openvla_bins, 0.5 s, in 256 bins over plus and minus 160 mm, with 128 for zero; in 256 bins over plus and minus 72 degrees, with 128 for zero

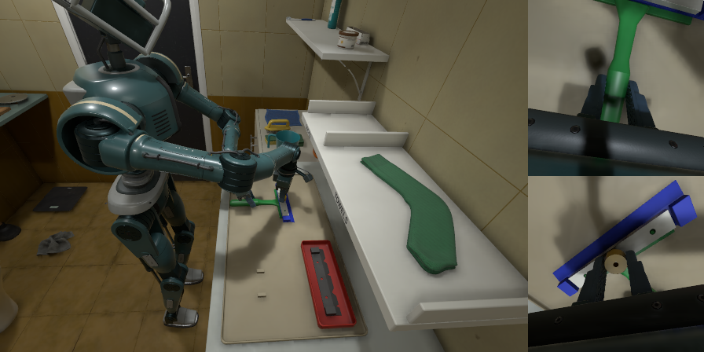R 75 80 954, -6 78 63, -29 59 -75, 27. L -46 99 952, 36 69 63, 10 64 -76, 26. Base. Camera 704, 5 -77 -63

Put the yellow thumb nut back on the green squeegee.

128 131 131 123 198 185 0 128 128 128 128 128 128 0 128 128 128
